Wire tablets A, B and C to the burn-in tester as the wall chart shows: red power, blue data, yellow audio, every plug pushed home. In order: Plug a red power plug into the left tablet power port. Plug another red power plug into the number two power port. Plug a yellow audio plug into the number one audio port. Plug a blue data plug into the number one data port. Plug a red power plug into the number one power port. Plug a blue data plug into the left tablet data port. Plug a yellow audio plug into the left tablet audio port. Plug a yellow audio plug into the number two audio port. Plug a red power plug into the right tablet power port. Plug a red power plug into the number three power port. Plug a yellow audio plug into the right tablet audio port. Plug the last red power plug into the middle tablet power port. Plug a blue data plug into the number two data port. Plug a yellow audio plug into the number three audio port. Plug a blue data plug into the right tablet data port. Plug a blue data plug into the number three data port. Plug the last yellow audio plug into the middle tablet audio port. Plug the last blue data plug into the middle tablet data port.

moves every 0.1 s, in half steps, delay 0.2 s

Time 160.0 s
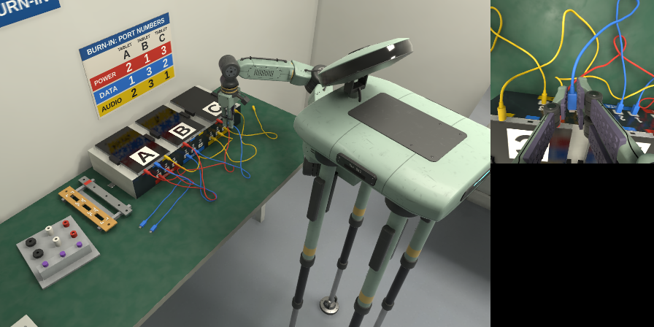C543 R490748584500600500447500415012e578709595

R500526566
R482528548502502500500
R474522528
R481512512
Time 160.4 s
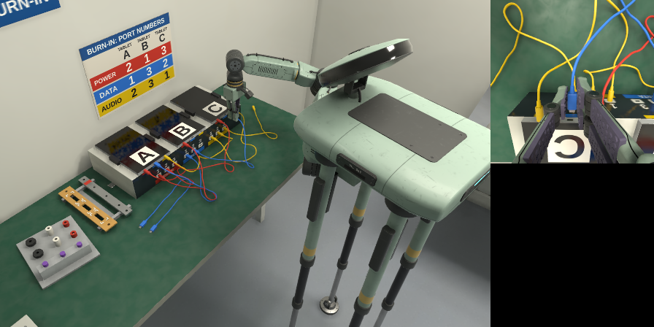C543 R492753599500600499440499420012e580713596

R492504503
hold
hold
hold
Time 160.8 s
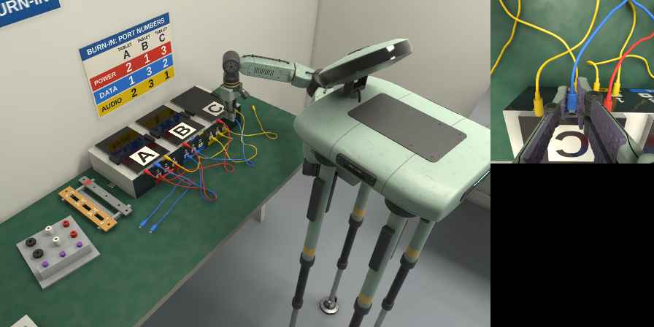C543 R489755601499600500441500420012e578713596

R496500500
R494500501
R494500503
R492500505
R492500505
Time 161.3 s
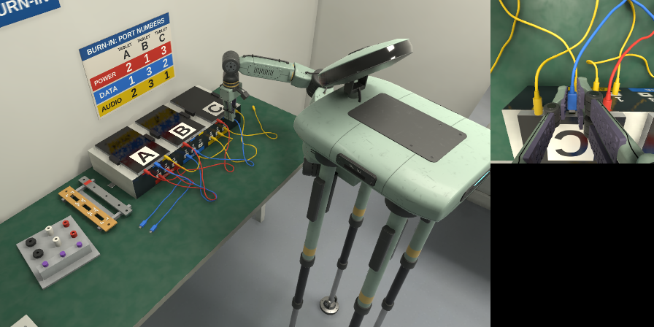C543 R488755601499600500441500420012e577713596

R491500507
R489500509
R487500509
R485500511
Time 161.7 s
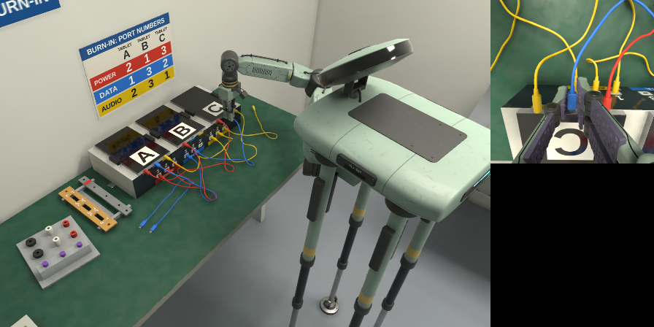C543 R488755601500600499441500420012e575714596

R485500511
hold
hold
R494502505
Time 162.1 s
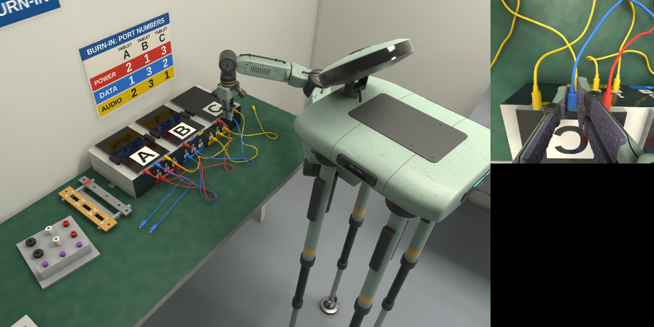C543 R487755602501600499441500419012e573714596

R500502500504500504514e514492497
R502502498
R502500498500500502500
hold
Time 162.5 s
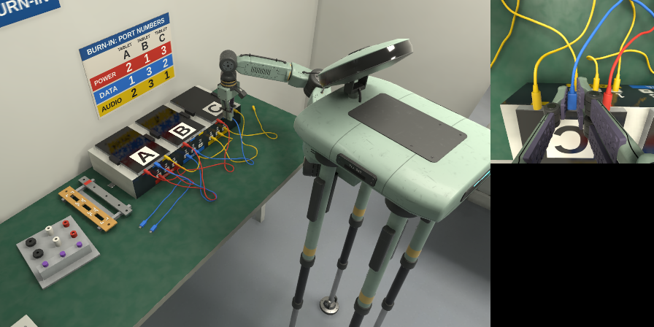C543 R487755602500600500441500419013e575713596

hold
hold
R500496500
R500468496
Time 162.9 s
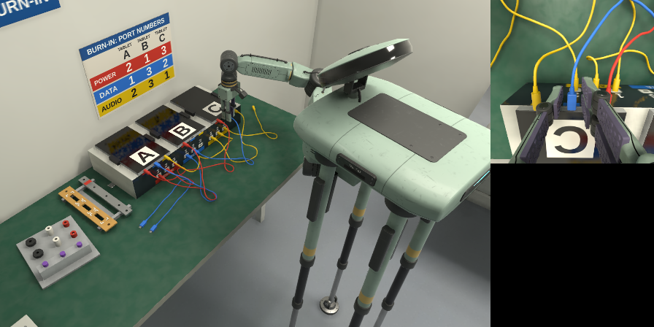C543 R487755602500600500441500420026e575713596

R497440484502498500500
R482440455502490500500
R464454427500480500500e459468491
R450476408500470500500e445476493
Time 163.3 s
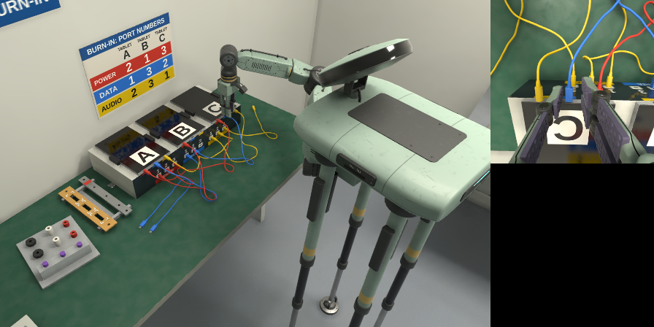C543 R485745597499600501443500418026e573708595

R443492399500464500500e435488494
R441500397500460500500e427496492
R443500399500460500500e425498490
R443500399500462500500e422494485
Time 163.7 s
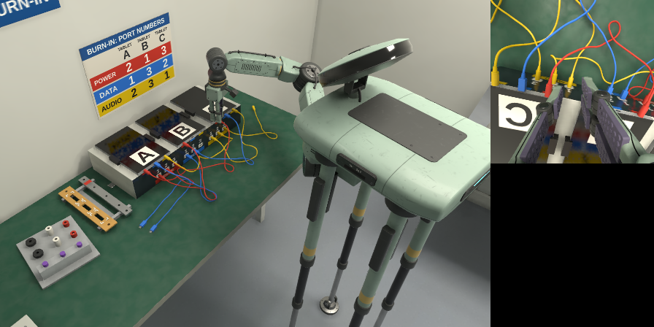C543 R473742576499600501467501406026e559705593

R443500397498462500500e420496481
R443500399498462502500e418500475
R441502399498462502500e415500469
R441502397500460502500e412500461
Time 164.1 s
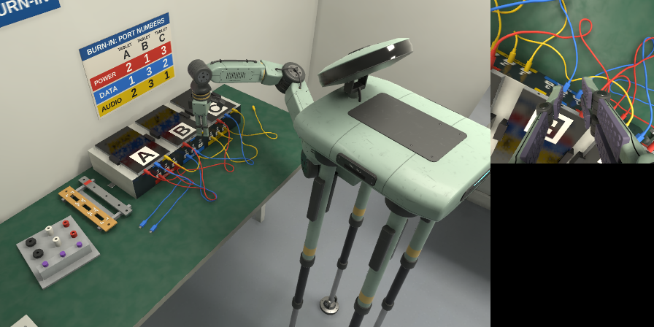C543 R461742553499600501495501400026e541704589

R443500399500460502500e414498455
R441500395498460500500e413498447
R443500399498462500500
R443500401500462502500
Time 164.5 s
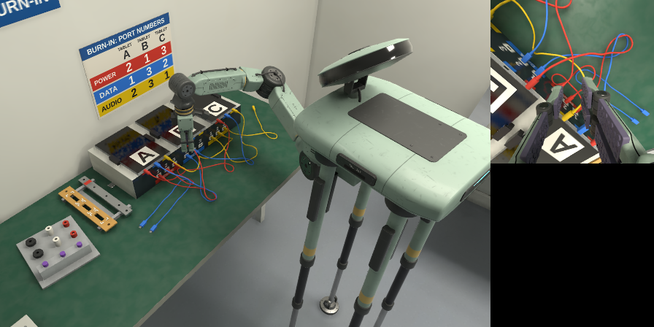C543 R448742530499600500526500403026e521703579

R441500397500460502500
R441500395498462502500e425502422
R443502399498462502500e435500419
R443502401500462502500e438504413
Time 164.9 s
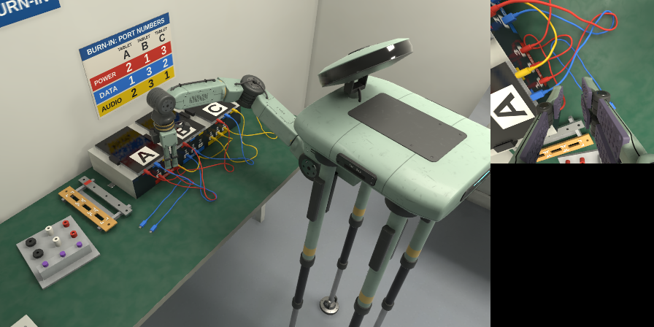C543 R435742508500600499553500415026e503704563

R443508399500460502500e440510405
R448526406498462502500e451520416
R453546420498464504500e460530431
R467566447498466504500e473536462
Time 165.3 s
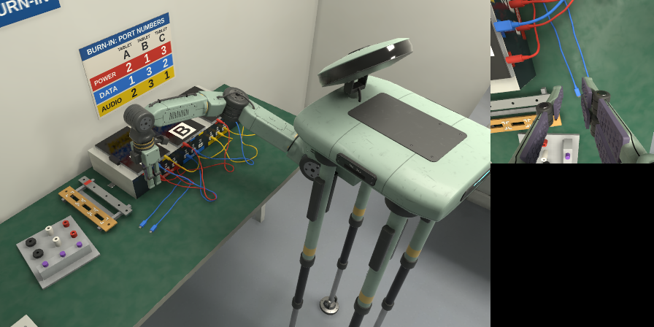C543 R423744486500600499575499434026e490707542

R481580469498470502500e483542489
R491580491500476502500e491540507
R498568498500480502500e495536512
R500540502e499522512
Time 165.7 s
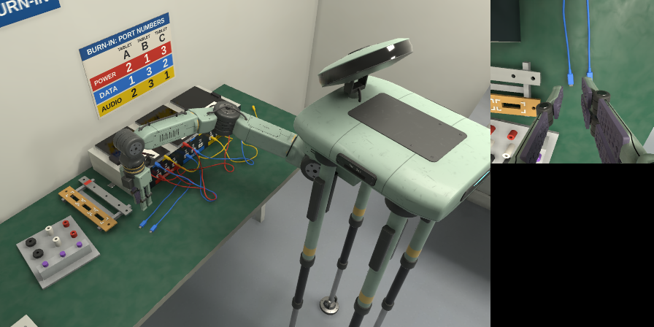C543 R418760477499600499589500454026e485715537

R500514502498498500500
hold
R500498502500500500500
R498504502
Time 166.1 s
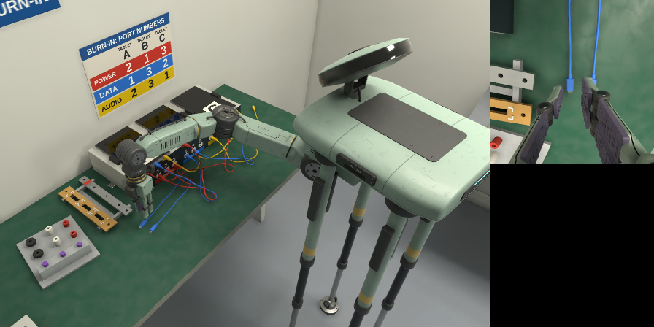C543 R418765477499600498591500458026e485718539

R496524502
R496544502502502500500
R496552502502502498500
R496548500502502498500e498520500
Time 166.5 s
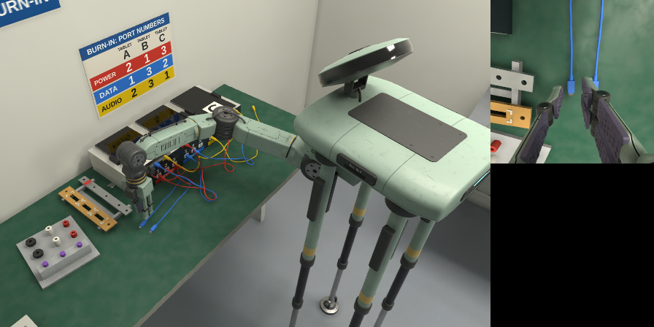C543 R417770478499600499590500457026e485721539

R498540500e500512502
R500530500502500500474
R500516500
hold
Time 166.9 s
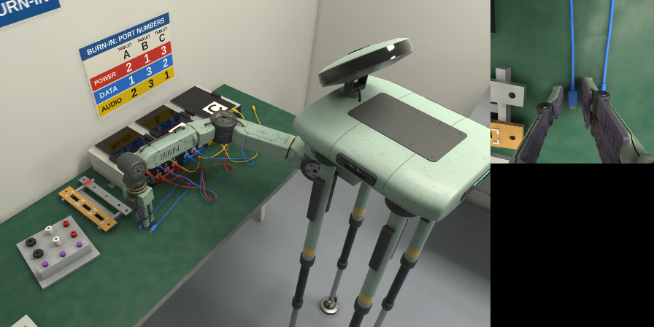C543 R417779478500600500590500457026e484724538

R500502500
hold
hold
hold
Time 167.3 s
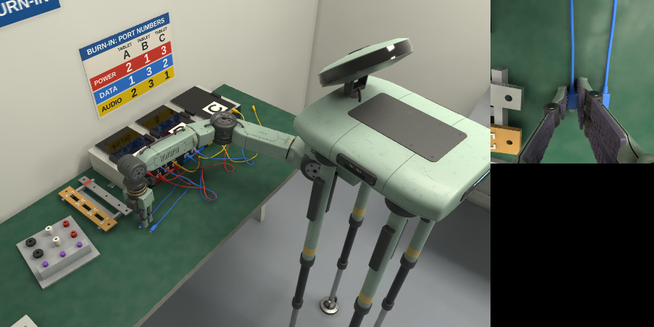C543 R417780478500600500590500457012e484725538

hold
hold
hold
R502472500500502500500
R502442500500504500500
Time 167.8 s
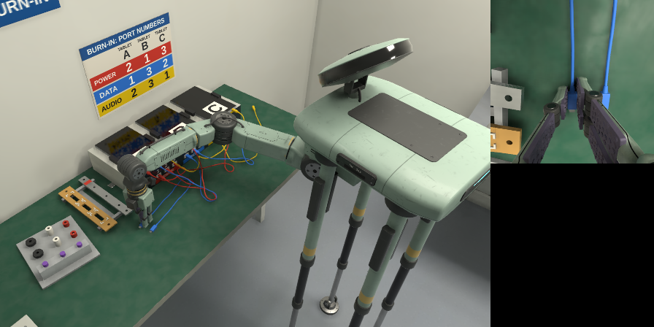C543 R417780478500600500590500457012e484725538

R500422500500512500500
R498418498500520500500e502454482
R497410492500526500500e504450476
R498404482500528500500e503452466
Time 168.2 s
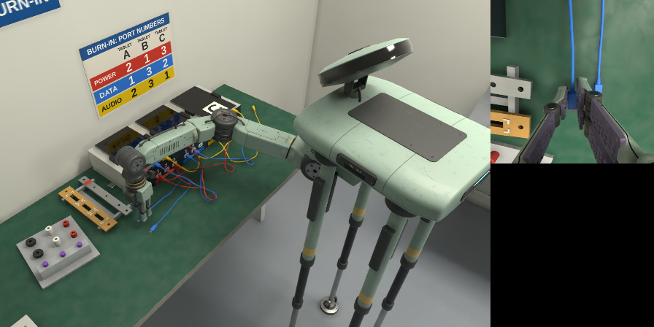C543 R417767478500600500587500451012e485717536

R499400466500530500500e499450446
R496402450502530500500e499452424
R494408434502532500500e500456404
R494414426500532500500e504460387
